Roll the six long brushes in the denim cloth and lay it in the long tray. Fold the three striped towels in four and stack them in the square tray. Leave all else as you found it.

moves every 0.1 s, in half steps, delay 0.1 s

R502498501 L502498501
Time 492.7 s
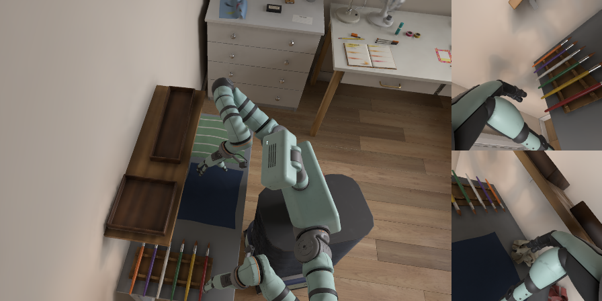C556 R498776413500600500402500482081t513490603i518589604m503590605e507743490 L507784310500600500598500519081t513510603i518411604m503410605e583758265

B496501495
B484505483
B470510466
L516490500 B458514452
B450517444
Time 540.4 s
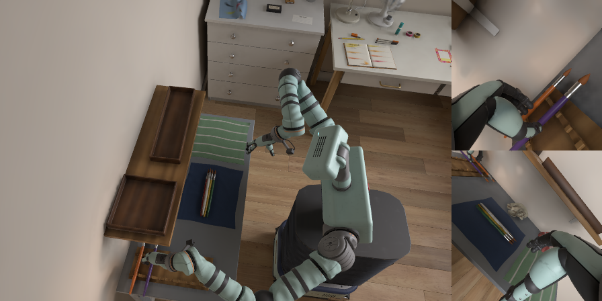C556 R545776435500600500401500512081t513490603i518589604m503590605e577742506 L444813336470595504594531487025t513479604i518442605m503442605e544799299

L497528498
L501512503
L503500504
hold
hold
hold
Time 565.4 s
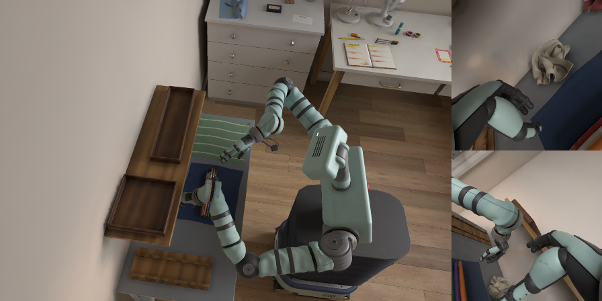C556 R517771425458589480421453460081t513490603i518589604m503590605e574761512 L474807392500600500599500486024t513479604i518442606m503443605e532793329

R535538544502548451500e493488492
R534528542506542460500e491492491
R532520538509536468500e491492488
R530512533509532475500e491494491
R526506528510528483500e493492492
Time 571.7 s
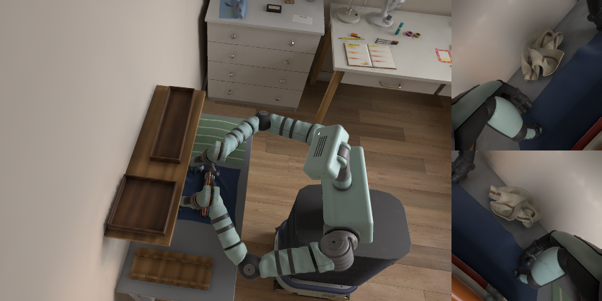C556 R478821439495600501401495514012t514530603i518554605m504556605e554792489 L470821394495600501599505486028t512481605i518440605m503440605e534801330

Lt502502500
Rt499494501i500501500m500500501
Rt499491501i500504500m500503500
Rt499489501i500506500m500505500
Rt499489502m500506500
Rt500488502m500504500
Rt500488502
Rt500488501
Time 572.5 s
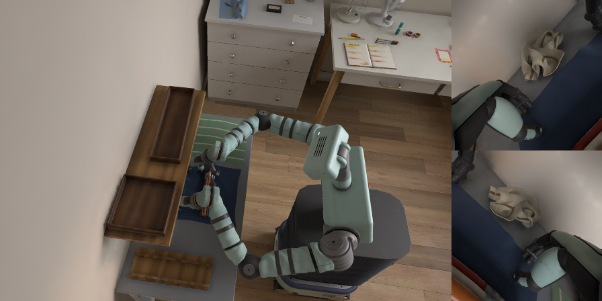C556 R478821439495600501401494514024t513524603i518560605m504561605e554792489 L470821394495600501599505486029t512481604i518440605m503440605e534801330

Rt500488501
R503504499t500489501 Lt502502501
hold
hold
Rt500502500i500498500m500499500
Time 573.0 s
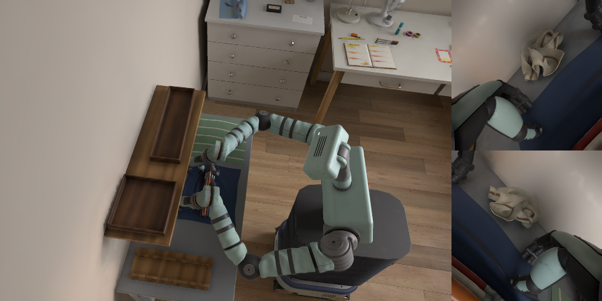C556 R478821439495600501401495514032t513516604i518560605m504561605e554791489 L470821394495600501599505486028t512481605i518440605m503440605e534801330

Rt501512498i500493499m500496499
Rt502520495i500489497m500494498
Rt502520495i500489497m500494498
Rt501510498i500495499m500496499 Lt503502500
Rt499500501i500500501m500498501
Rt498483504i500512503m500506502
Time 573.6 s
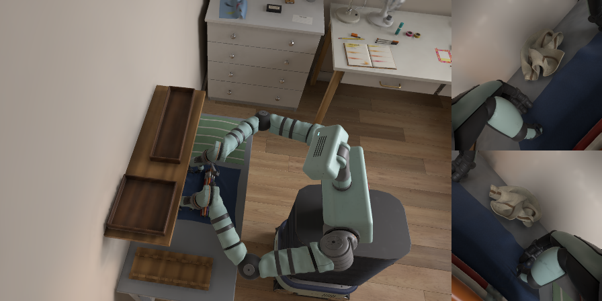C556 R478822439495600501401495514004t514535600i518549602m504555603e554792489 L470821394495600500599505486029t512482605i518440605m503440605e534801330

Ri500513503m500508503
Rt499485503i500513502m500509502
Rt500487502i500508501m500504501
Rt500488502i500505500m500503500 Lt502502501
Rt500501502i500495500m500495500 Lt501497501i500505500m500504500
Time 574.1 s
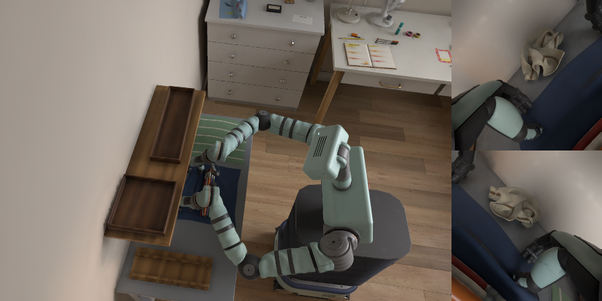C556 R478821438494600501401494514027t513523603i518563606m504562606e554792489 L470821394495600500599505486029t513481604i518440605m503440605e534801330

Rt500503501 Lt500496500m500505500
Lt500495500i500506500
Rt500505500i500493500m500494500 Lt500494500i500506500m500505500
Rt500505500i500494500m500494500 Li500506500m500505500
Ri500493500m500494500 Lt501495500i500506500m500505500
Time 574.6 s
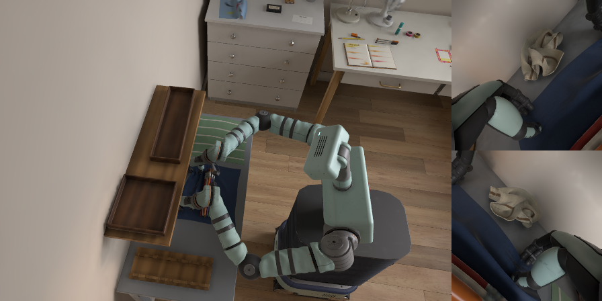C556 R478821438495600501401495514022t513523605i518558606m504556606e554791489 L471821394495600501599505486020t512478605i518446606m503445605e534801330

Rt500505500i500493500m500494500 Lt501494500i500506500m500505500
R500504500t500506500i500493500m500494500 Lt501493500i500506500m500505500
Ri500493500m500494500 Li500506500m500505500
Rt500506499i500493499m500494499 Lt500493499i500507499m500505500
Rt500506500i500492499m500494500 Lt500493499i500507498m500505500
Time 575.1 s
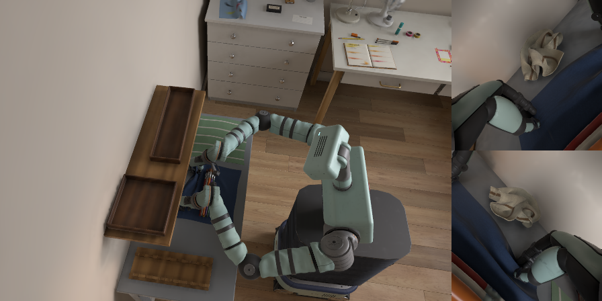C556 R478821438495600501401495514006t512529605i518548606m504547606e554792489 L470821394495600501599505486006t513472605i518455606m503453605e534801330

Rt500506500i500493499m500494500 Lt500493499m500505500
Rm500495500 L501504498m500505500
Rt501506498m500497499 Lt500494500m500505500
Rt502518493i498488495m500493496 Lt500494500
Rt503528487i497482491m501490494 L499506497t500493499
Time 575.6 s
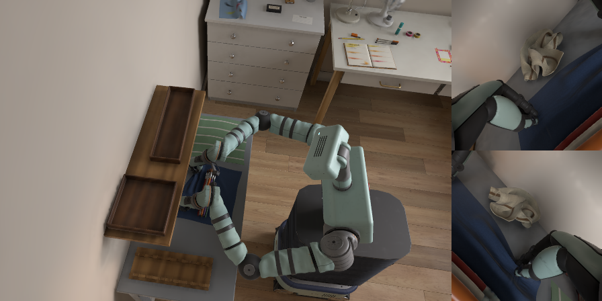C556 R478821438495600501401494514000t512532606i518543606m503541606e554791489 L470821394495600501599506486000t513467605i518459605m503460606e534801330

Rt504532485i497480490m501489494 Lt501492498i499502500m500502499
Rm502491495 Lt502483493i498509496m501506496
L500506500t503474488i497516493m501509495
Lt504471485i497519490m501510494
L499504497
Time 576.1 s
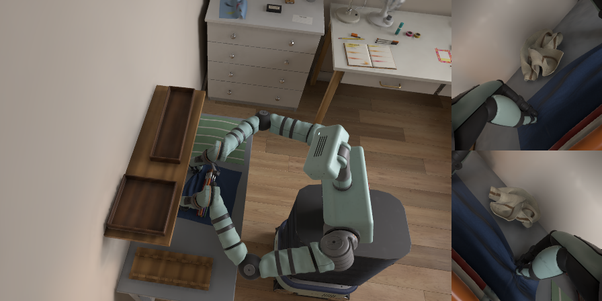C556 R478821438495600501401495514000t512534605i519541605m503538605e554792489 L471822394495600501599506486000t512464605i518460605m504462605e534801330

Rt504530485 L499504497t504472486
hold
L501504498
hold
hold
R500504500 L499506497
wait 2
L499504497
